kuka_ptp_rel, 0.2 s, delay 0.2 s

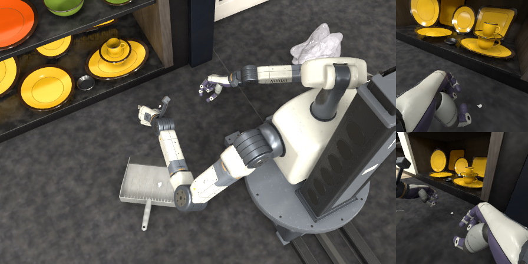R joints 45 18 -74 87 38 -28 57, 528 138 127, -12 62 -78, 90 39 18, 12, tips 15 27 124, 15 66 125, 7 44 75, -10 40 66, -22 39 59. L joints 4 36 -10 93 17 -39 79, 598 358 83, 48 -46 -75, -69 -72 0, 16, tips 17 -25 107, 17 -69 108, 6 -44 74, -10 -40 66, -21 -39 60. Torso joints 10. Base. Camera -389 662 1731, 42 -23 -88, -46 -89 1

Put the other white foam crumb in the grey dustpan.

R: GRIP(12.3)
L: PTP_REL {A1 4.02, A2 -5.90, A3 -1.46, A4 -6.04, A5 -8.67, A6 -3.53, A7 2.03}
L: GRIP(16.4)
